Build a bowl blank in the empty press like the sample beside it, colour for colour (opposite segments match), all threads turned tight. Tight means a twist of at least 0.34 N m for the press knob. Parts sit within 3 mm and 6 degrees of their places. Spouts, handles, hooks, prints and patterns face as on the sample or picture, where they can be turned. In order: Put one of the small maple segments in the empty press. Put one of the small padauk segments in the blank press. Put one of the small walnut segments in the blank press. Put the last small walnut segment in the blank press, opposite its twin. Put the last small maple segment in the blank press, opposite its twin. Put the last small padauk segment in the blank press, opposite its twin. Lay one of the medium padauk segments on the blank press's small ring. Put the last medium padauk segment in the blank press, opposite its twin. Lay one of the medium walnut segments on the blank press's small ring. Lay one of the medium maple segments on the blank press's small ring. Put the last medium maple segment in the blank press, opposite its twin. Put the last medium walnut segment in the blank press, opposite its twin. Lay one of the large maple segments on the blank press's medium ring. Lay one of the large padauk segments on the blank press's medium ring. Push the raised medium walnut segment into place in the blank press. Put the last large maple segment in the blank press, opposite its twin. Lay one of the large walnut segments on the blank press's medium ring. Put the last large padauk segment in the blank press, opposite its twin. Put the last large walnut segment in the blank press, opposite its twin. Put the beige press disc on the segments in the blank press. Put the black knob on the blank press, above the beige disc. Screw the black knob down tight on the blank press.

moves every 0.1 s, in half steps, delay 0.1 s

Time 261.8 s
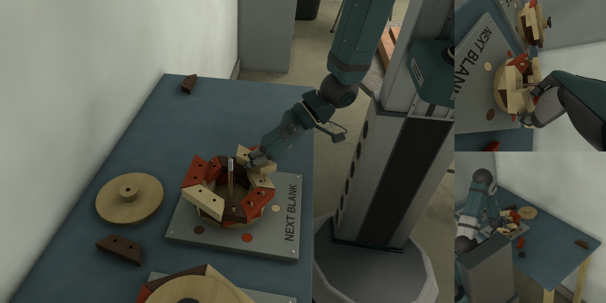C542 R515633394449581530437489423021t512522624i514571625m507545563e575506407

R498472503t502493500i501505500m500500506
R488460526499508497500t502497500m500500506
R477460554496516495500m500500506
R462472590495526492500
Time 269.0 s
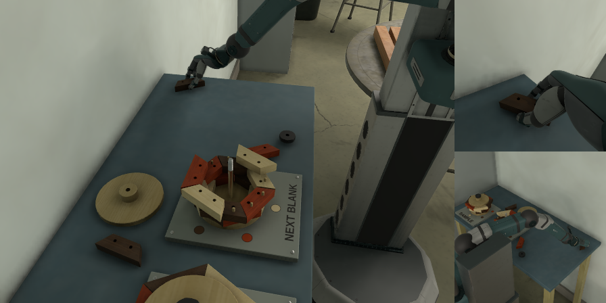C542 R466652515444580479464500593020t515522625i515570626m507543574e564552467

Rt500502499i501496499
Rt500503499i501495499m500500499
R500500500498504506500m500500498
R503500499496508514500
R506504499493516526500m500500498
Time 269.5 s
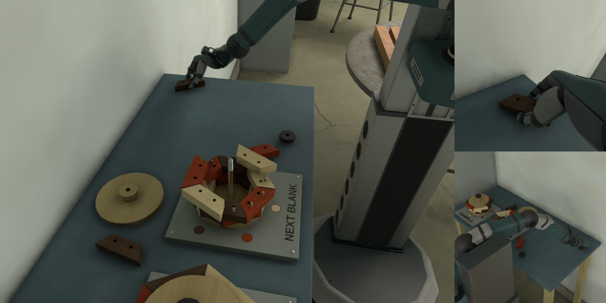C542 R466652515443579479465500594019t515522624i515568626m507543573e564552467

R506504499490518534500
R506504499491516530500
R503502499494510520500t500502500i500497500
R503504499496504510500t500501500i500499500
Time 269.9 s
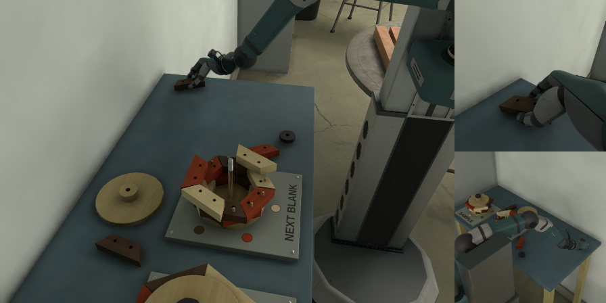C542 R467652515426565482476499597019t515522624i515568626m507543571e564554468

R501504498499500502500t500499500i500501500
R498504499502496489500t500497500i500503500
R497502498506488475500t500495500i500505500
R494500498512480463500t500491500i500511499m500500502
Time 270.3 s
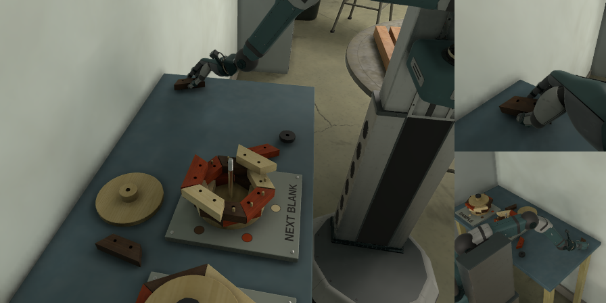C542 R467652515425564482476499597022t515520625i515570626m507543571e564554468

R493496500513474456500t500495500i500508499
R493492500513476465500m500500503
R496494500509482478500t501501500
R497498501505490489500
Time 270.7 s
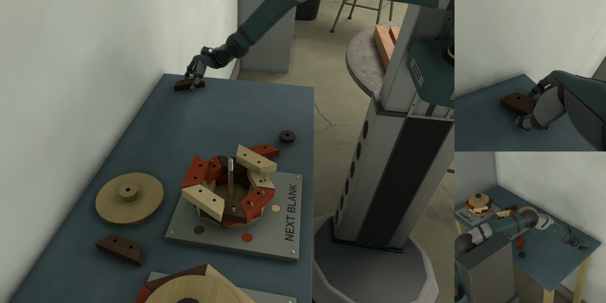C542 R466652515448583479461500592033t515514625i515579625m507543573e564552467

hold
hold
hold
R502478501
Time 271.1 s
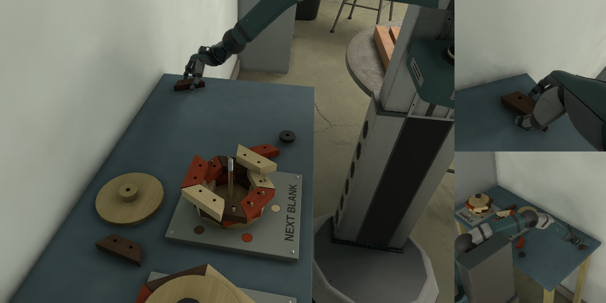C542 R466652515453586478458500591032t515515625i515580625m507543574e564552467

R500456500
R500454500
R501470498
R500484500
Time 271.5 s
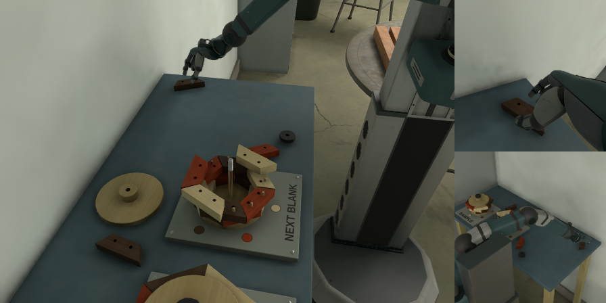C542 R466646515453586479458499591032t515515625i515580625m507543574e564547467

hold
hold
hold
R498512499502496497500
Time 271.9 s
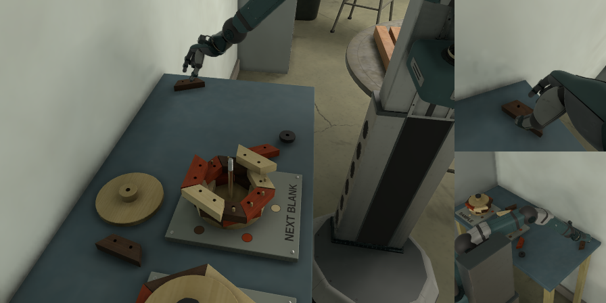C542 R466644515453586479458500591032t515515625i515580625m507543574e565545467

R498524499503494492500t500505500i500495500
R499532497503494492500
R500530500t500505500i500495500
R500526500t500504500i500495500
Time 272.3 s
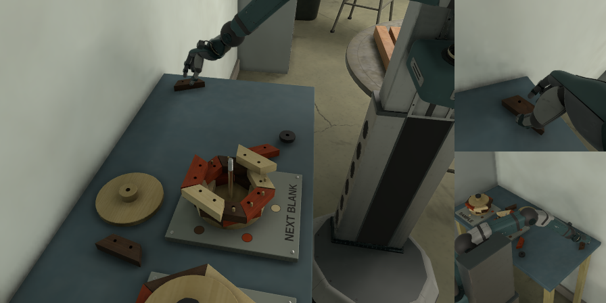C542 R466649515458588478454500589026t515518625i515575625m507543574e564549467

R500520500t500504500i500495500
Rt500504500i500495500
Rt500505500i500495500
Rt499501500i500499500
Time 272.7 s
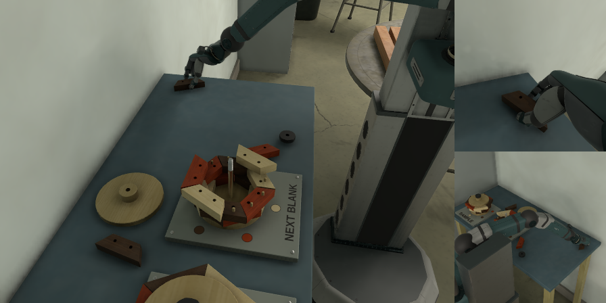C542 R466652515458588478454500589020t516522625i515571626m507543574e563552467

R502500501499502502500t500502499i501498499m500500499
R503502499494510513500m500500498
R506502499491518522500t500504499i500496499m500500497
R506502499491514518500
R502500501
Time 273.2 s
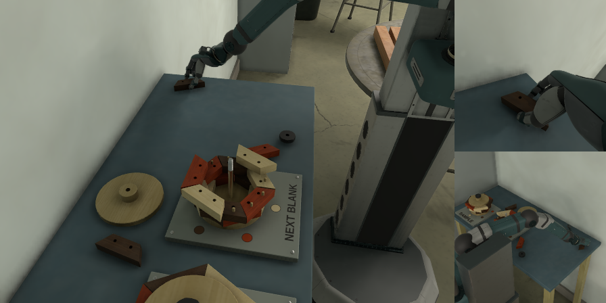C542 R466652515449583478461500592019t515523624i516571625m507543572e564552467

R499500502499502502500
R500500500
hold
Rt501506499i501494499
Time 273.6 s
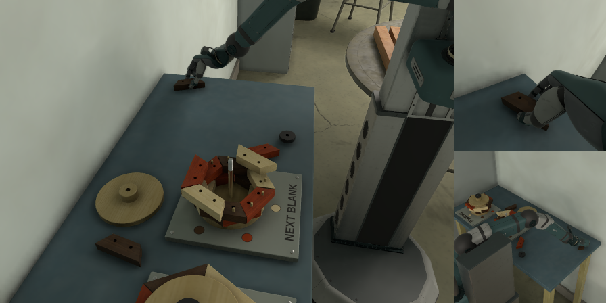C542 R467652515446581479463500593019t515523624i515570625m507543571e564552467

Rt501514497i502486497m500501499
Rt502523494i503478494m500500497
Rt503527492i504474492
R500496500m500500497
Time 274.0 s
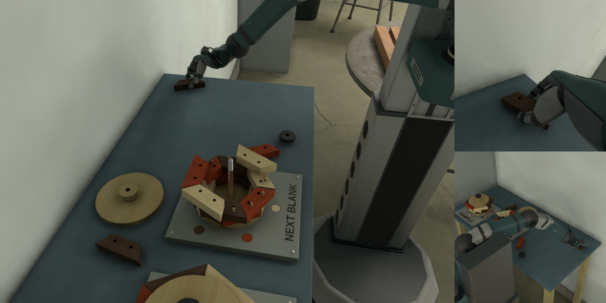C542 R467652515446581479463500593017t515524624i515569625m507544569e564552467

R500486500m500500497
R501468498m500500497
R504438490500498500500m500500497
R507410481
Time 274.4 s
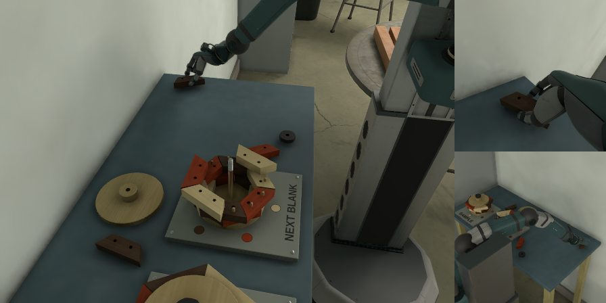C542 R467648514446581479463500593017t515525624i517569625m507543565e564549467

R515392462500496500500
R523386441500494500500m500501499
R532398416500490500500
R537416398500488500500
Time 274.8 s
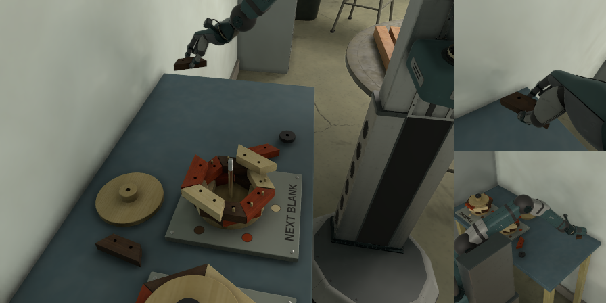C542 R471626506446581477460499592017t515525624i517569625m507544563e568528462

R541440386498486499500
R542458382498486499500
R539478394498486499500t505526492
R531494411500488500500
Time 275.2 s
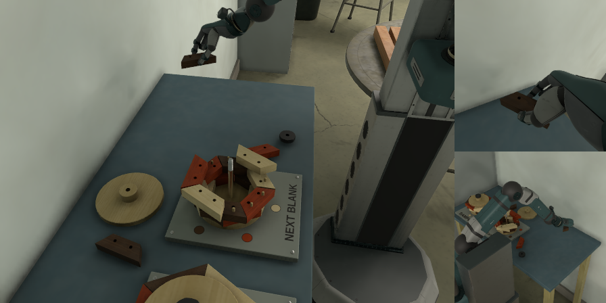C542 R479614483448581472452499588017t515525624i517569625m507545563e575509452

R521506437500490500500
R510510461
R504508483
R500502493
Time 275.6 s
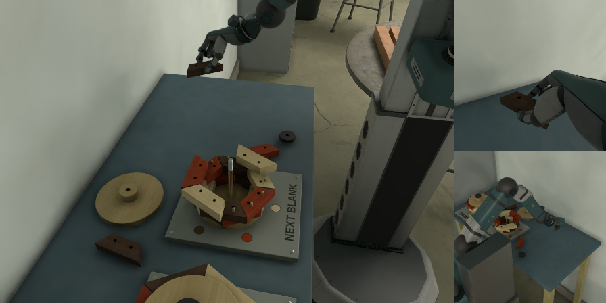C542 R484615472450581470448499585017t517524624i517569625m507545563e577505447

hold
hold
hold
B506500502
B515500506
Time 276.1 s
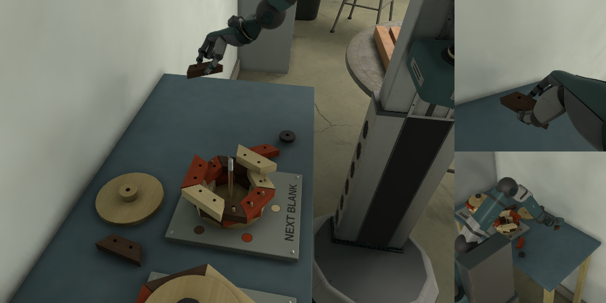C542 R483615472450581469447499585017t517525624i517569625m507545563e577505446

B527500513
B537501520
R500500496 B547501526
B555502527
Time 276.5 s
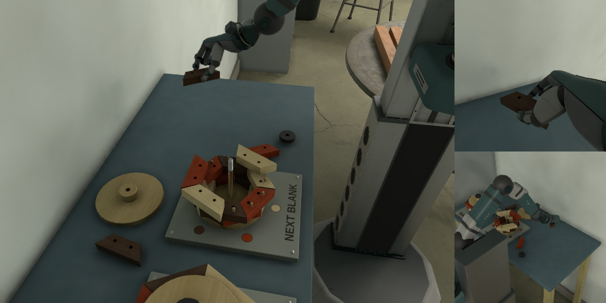C542 R481615462450581469446500584017t517525624i517569625m507545563e575505435

B562502529
B566503531
B569503531
B570503530
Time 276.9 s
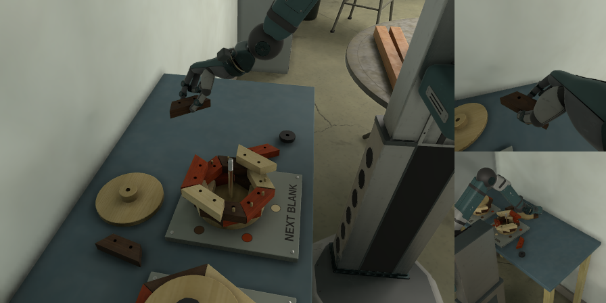C542 R476616421453581464439499579017t517525624i517569625m507545563e571505405

B569502528
B566502527
B561502526
B554502523
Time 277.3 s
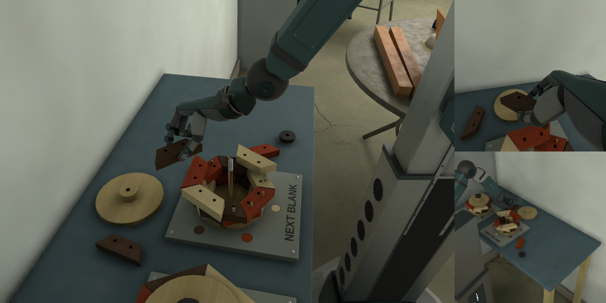C542 R473616379456581461432499574017t517525624i517569625m507545563e570505371

B546502518
R500500504 B536501513
R500500504 B526501509
B514501505
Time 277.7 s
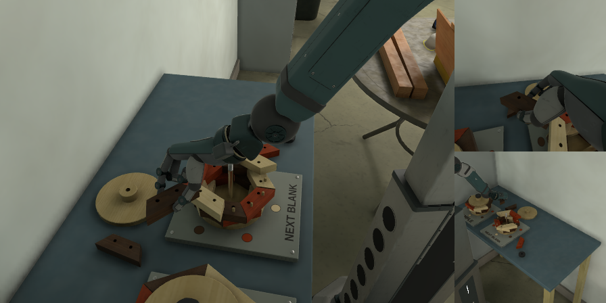C542 R474616349459581458428499569017t517525624i517569625m507545563e571505348

Rt505526492 B505501500
B501501490
B503501480
B506501468
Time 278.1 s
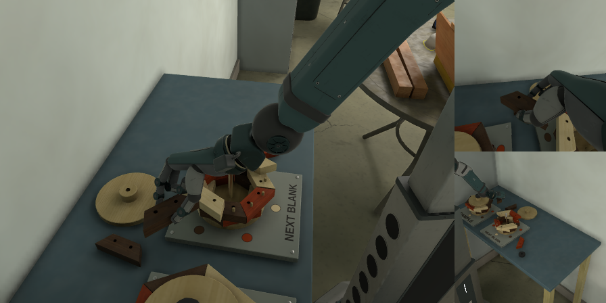C542 R474616346459581458428499570017t518525624i517569625m507545563e571505344

R499498497 B508501457
B509500446
R500500504 B511500437
B512500430
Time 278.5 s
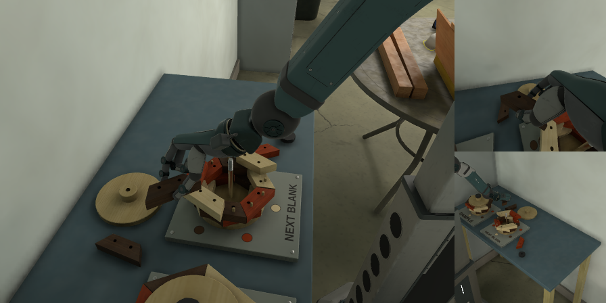C542 R474615361454581463437499577017t519525624i517569625m507545563e571505348

R501500498t501526492i502474491 B514500424
B514500419
B515500416
B515500414
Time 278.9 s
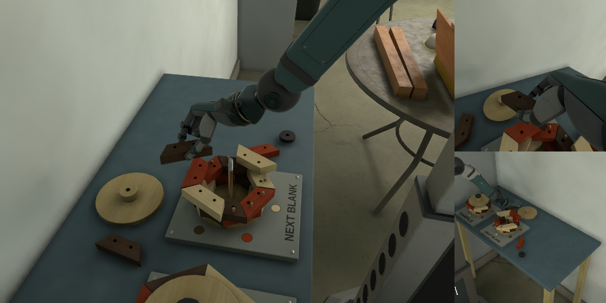C542 R480616388448581473454499589017t519525624i515569625m507545563e571505356

R502500501 B515500414
B515500415
B514500420
B513500426
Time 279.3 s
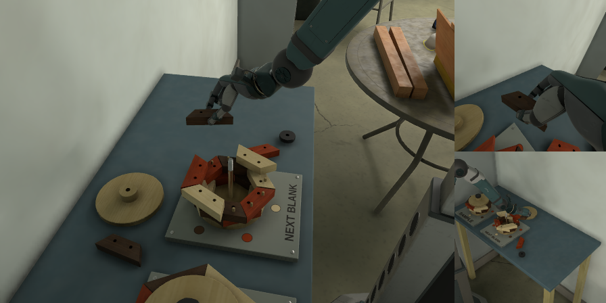C542 R492616417443581486476499597017t519525624i515569625m507545563e573505365

R500498500 B511500433
Rt500526492 B510500442
B509500452
R498500499 B507500463
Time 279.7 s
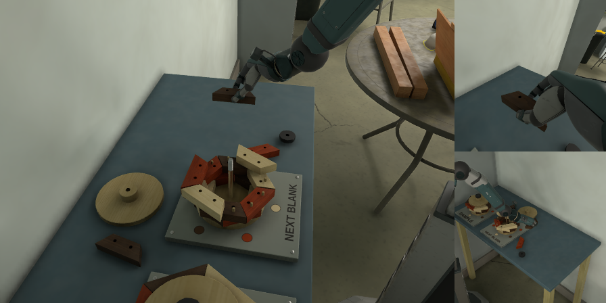C542 R507616438441581497495499600017t518525624i515569625m507545563e577505371

B505500475
B503500488
R500500500
hold
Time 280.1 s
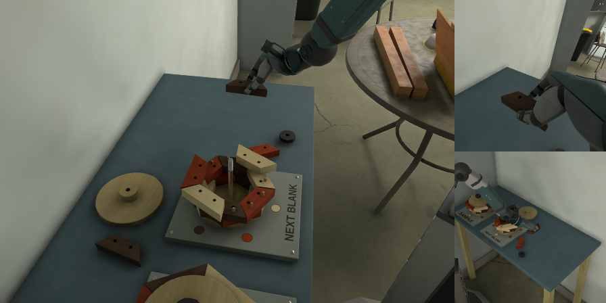C542 R514616446441581502503499600017t518525624i515569625m507545563e578505373

hold
hold
R505494489 B500500500
R512488474t500526492
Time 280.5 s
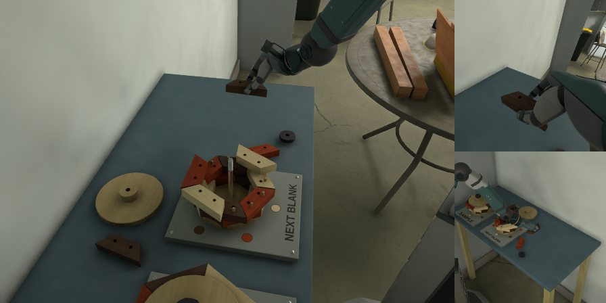C542 R514616446441581502503499600017t518525624i515569625m507545563e578505373

R523484446500498500500
R533486419500494500500
R534490394501492498500
R532494378500490500500
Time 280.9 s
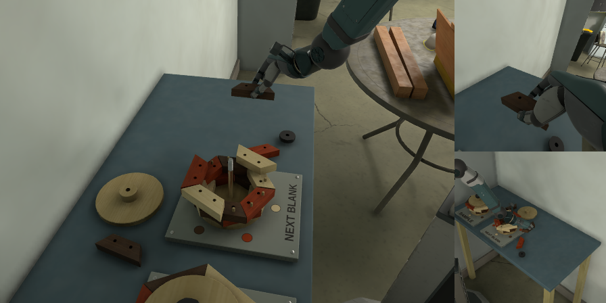C542 R518613436441581501501499600017t516525624i515569625m507545563e581499368

R524498369498486499500
R512500365498482499500
R497504363498478499500
R485510363500474500500
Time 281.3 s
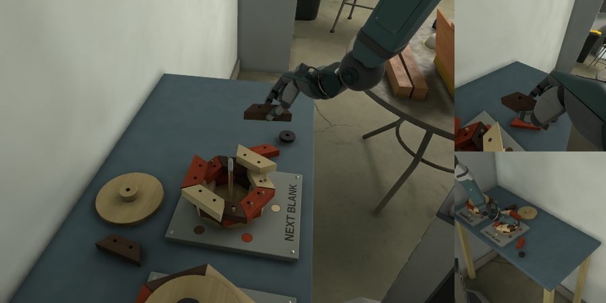C542 R524612410442581496492499600017t516525624i515569625m507545563e583491357

R472514366500470500500
R460518368498468499500
R452524375498466499500
R446530383500468500500
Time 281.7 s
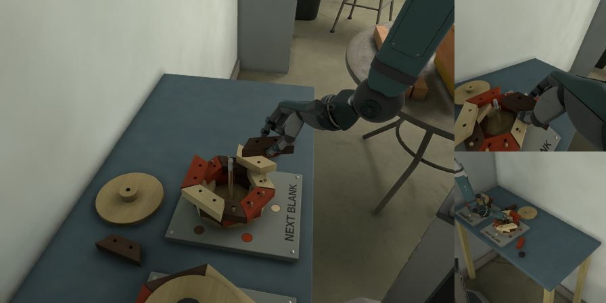C542 R520615383444581485472499596017t516525624i515569625m507545563e579490349

R448536403500472500500
R456538424498478499500
R471534453498486499500
R484526476
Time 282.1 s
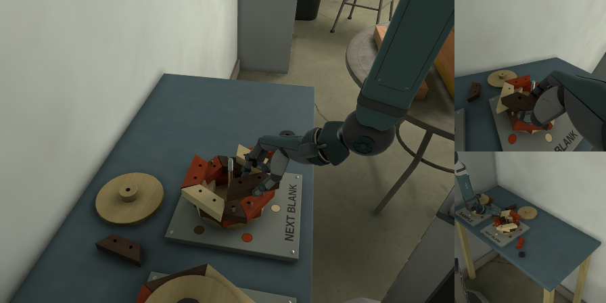C542 R510622363448582474454499589017t515525624i515569625m507545563e568495345

R495516490
hold
hold
hold
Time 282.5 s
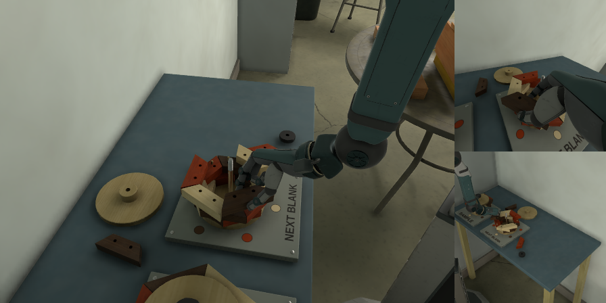C542 R508626360449582473452499588017t515525624i515569625m507545563e564498345

R502508501500502504500
R501516503
R498520506501502503500
R497516508
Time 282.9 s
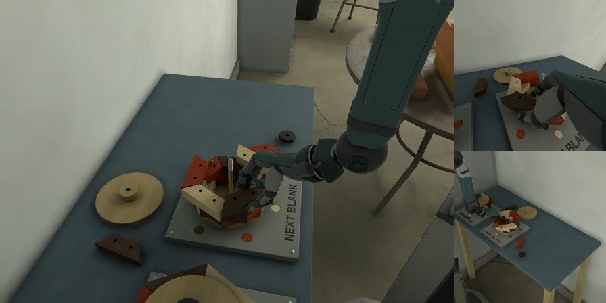C542 R508628360447581473453498588017t515525624i515569625m507545563e562500346

R498514506
R500512504
R501512503
R502514501
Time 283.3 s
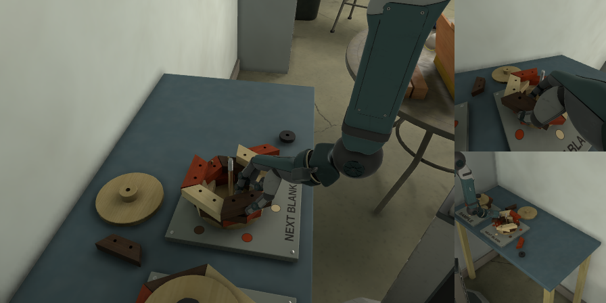C542 R508631361447581474453498588017t515525624i515569625m507545563e560503347

R500520500498500499500
R500522500
R500522500
R500518500498500496500
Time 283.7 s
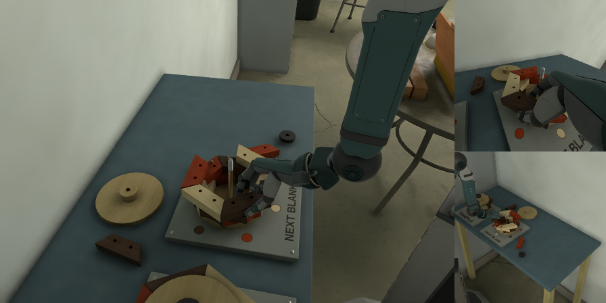C542 R508633361446580474453498588017t517525624i516568625m507545563e558505348

hold
hold
R500504500t500520494i502481494
R500498500t500507499i501493499
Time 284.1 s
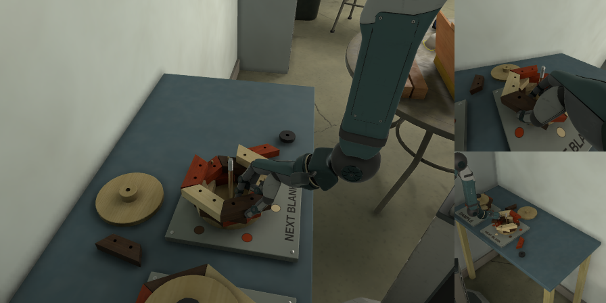C542 R508633361447581473453499588017t517524624i516568625m507545563e558506349

R500498500t500499500i500501500
R500494500500500500500t500497500i500503500
R498484499t500496500i500504500
R501470503t500492500i500508500m500499505
